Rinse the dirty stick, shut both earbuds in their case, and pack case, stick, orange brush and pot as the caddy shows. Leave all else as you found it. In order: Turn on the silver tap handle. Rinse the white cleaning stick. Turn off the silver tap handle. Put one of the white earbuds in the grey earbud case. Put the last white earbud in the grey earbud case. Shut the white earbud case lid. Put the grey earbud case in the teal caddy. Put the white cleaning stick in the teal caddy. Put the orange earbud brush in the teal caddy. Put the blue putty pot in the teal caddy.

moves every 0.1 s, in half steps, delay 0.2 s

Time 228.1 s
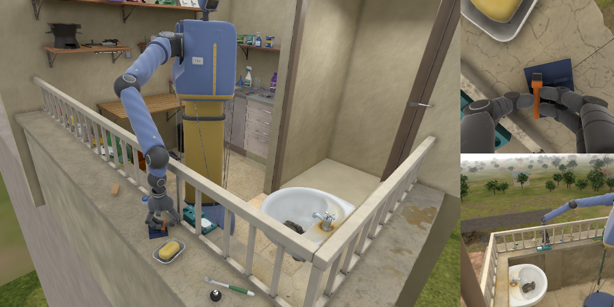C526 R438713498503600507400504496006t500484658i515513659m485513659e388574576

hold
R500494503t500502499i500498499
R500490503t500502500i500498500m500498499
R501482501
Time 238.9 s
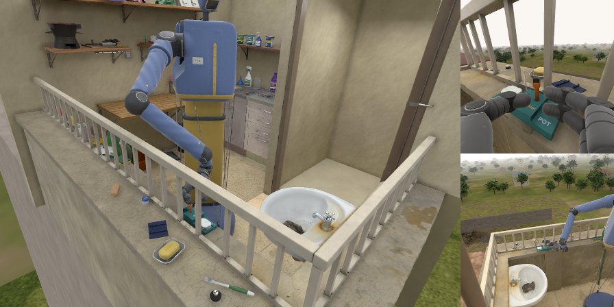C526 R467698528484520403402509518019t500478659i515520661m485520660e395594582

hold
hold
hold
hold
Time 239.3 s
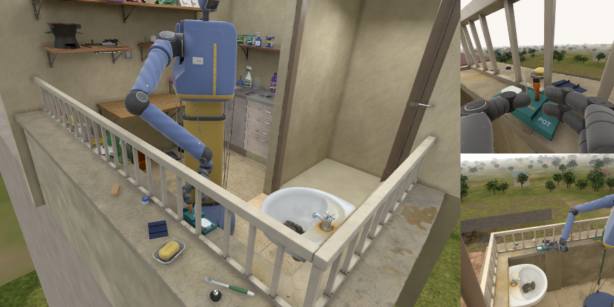C526 R467698528484520403402509518019t500478659i515520661m485520660e395594582

R501480501503500491500t500497500i500503500m500504500
R500462500505498483500t500488500i500512500m500512500
R499442499508498474500t500487500i500513499m500513500
R500432500509498470500
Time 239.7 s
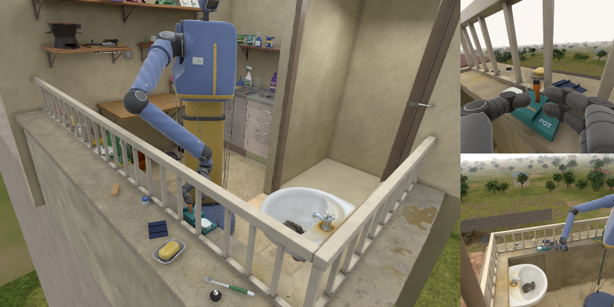C526 R467694528485522404403515518026t500475659i515524661m485524660e393589580

R500424500510498466500
R499424501512498464500
R497424500512500464500
R497426503513502463500
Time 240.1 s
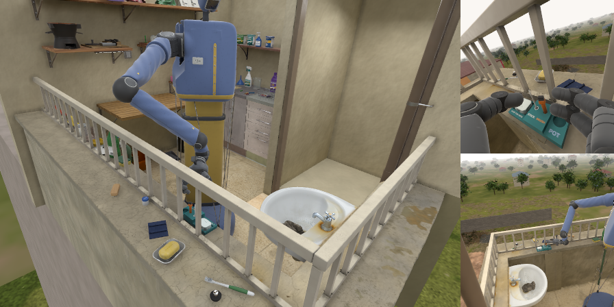C526 R467677528495534406410540519046t500465659i515534660m485533660e383571576

R496428504513502463500
R496428504512504464500
R495430506513504466500e444416507
R492434506516506466500e435430513
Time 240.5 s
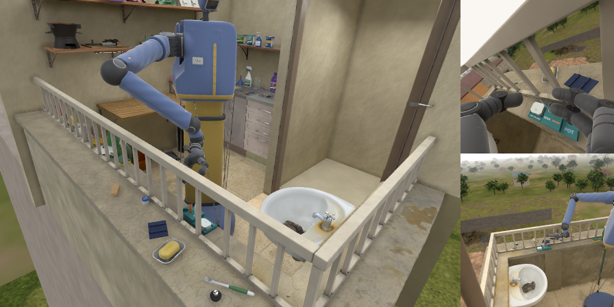C526 R466664528502541409423559525046t500465659i515534660m485533660e373552575

R490436507516506466500e433442519
R493438507515508467500e429464523
R490442507515510467500e420486532
R489442506515510467500e422490536
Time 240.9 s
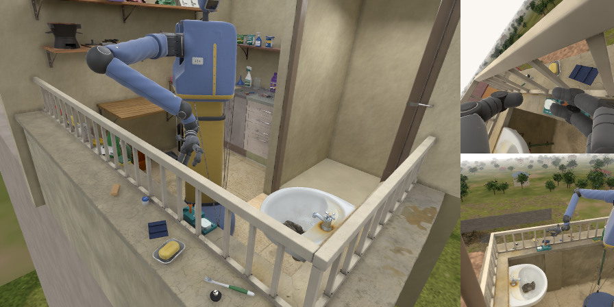C526 R463651529509550414442573536046t500465659i515534660m485533660e356545580

R487448507516512468500e429500535
R487448507517514470500e440502532
R486450506517514470500e442494530
R483456503517516470500e447492530
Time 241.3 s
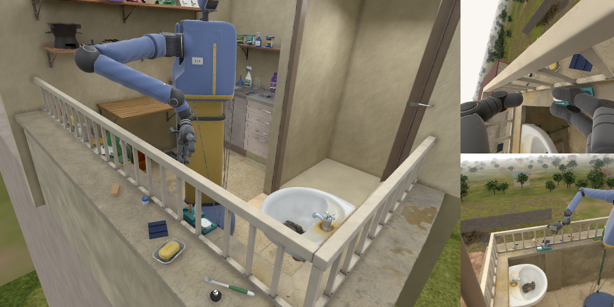C526 R460640530514558420465579550046t500465659i515534660m485533660e341545587

R480458501516518471500e454488525
R480462501518518473500
R477466498519518474500
R476468496519520474500
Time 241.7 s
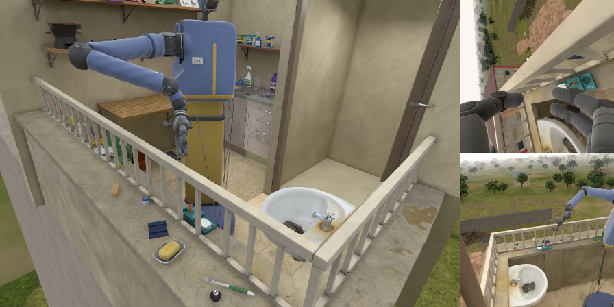C526 R456632531518564425490577563046t500465659i515534660m485533660e332543592

R472474495519522474500
R472478495519522477500
R470480491519522477500
R470484491519522477500
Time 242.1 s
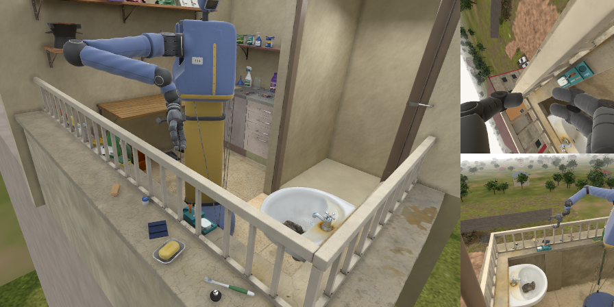C526 R449627529520571432515566573046t500465659i515534660m485533660e325540597

R467486488519524477500
R466488487519524480500e472492523
R463492484519524480500e473492526
R461494483519524480500
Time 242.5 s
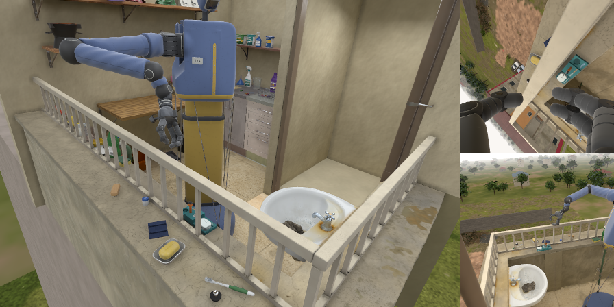C526 R441625526521577440541549577046t500465659i515534660m485533660e319539602

R458498483521526481500
R458500483521526481500
R458502480521526481500
R456506480522526482500
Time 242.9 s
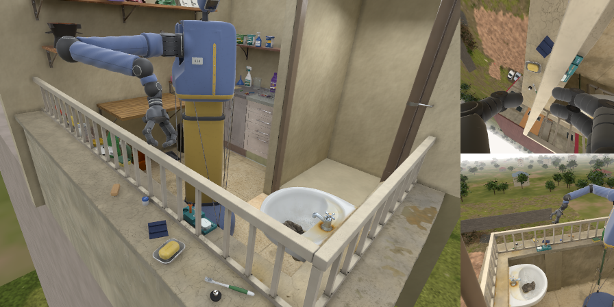C526 R432625522523582448562529573046t500465659i515534660m485533660e313538606

R456508480522526482500
R457510482522524482500
R456514483522524485500e483506515
R459516486522526485500e490506510
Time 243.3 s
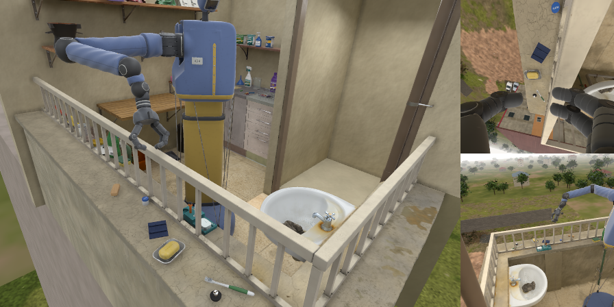C526 R423627518525587457576510564046t500465659i515534660m485533660e309540610

R461520488524526484500e490510510
R463524490525524485500e493512507
R464526494525524485500
R467528497526524486500
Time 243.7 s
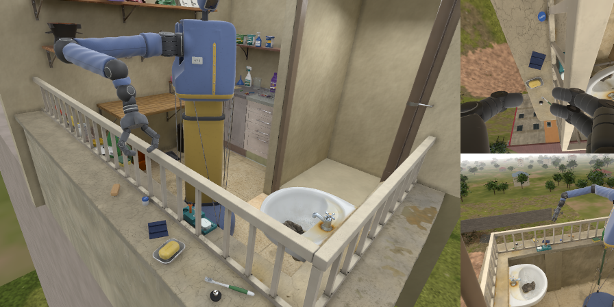C526 R414633515528590468587490548046t500465659i515534660m485533660e308541612

R470532502526522486500
R476532505525522488500
R479538511527522489500
R483540515529522489500
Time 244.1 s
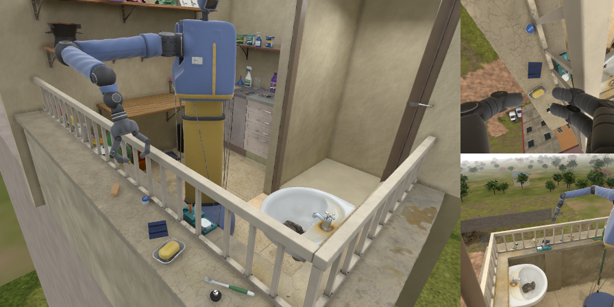C526 R407640515533592481592473529046t500465659i515534660m485533660e307545613

R488542519529522489500
R491546522531520491500
R492550526531520491500
R497552527531520491500e517526488
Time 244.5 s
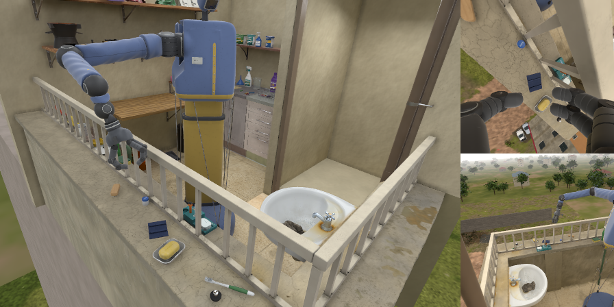C526 R403652519540592498592460503046t500465659i515534660m485533660e310550611

R498556531532520492500
R501558534532518495500
R504560534532518495500
R505564535532518495500
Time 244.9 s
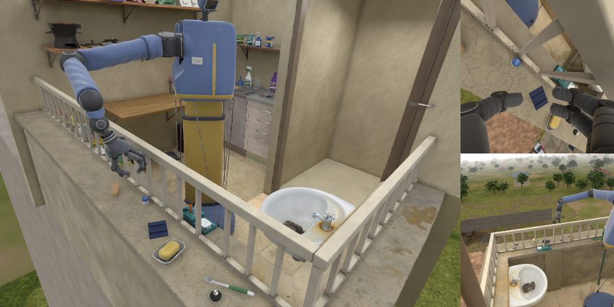C526 R403663525545589511589457482046t500465659i515534660m485533660e313557609

R507566537532518495500
R510568539534518496500
R510572539534516496500
R510576539532516498500
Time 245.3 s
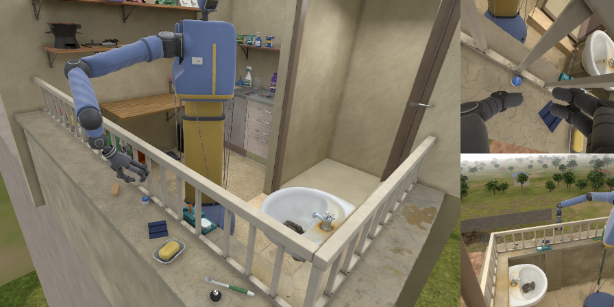C526 R404677533551582526583461459046t500465659i515534660m485533660e319567606

R510576539534516499500e556546473
R513574539533514500500e560532468
R511560529527512501500e558526467
R508544524518508501500
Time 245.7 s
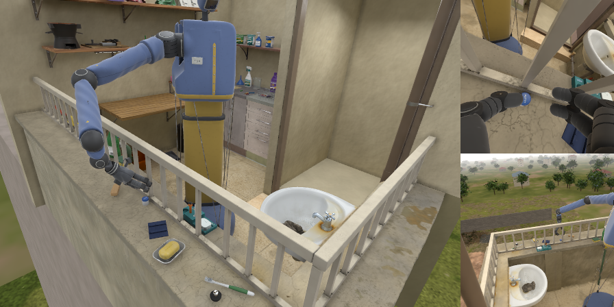C526 R406694541557573539576472442046t500465659i515534660m485533660e329576601

R503520514510504501500
R503504508
R500496503
hold
